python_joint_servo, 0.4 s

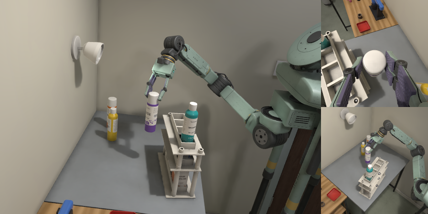R joints 60 102 -55 86 -56 90 -28, 747 -3 336, 24 60 -76, 93 -36 0, 45. Torso joints 598. Base. Camera 730 1084 800, -1 -90 -43, -99 -4 11
arm.servo_j([1.039, 1.788, -0.967, 1.495, -0.984, 1.570, -0.494])
arm.gripper.move(0.045)
torso.move(0.598)
base.move(0.000, 0.000, 0.000)

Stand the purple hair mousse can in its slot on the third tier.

arm.servo_j([1.096, 1.955, -0.867, 1.587, -0.956, 1.514, -0.144])
arm.gripper.move(0.041)
torso.move(0.600)
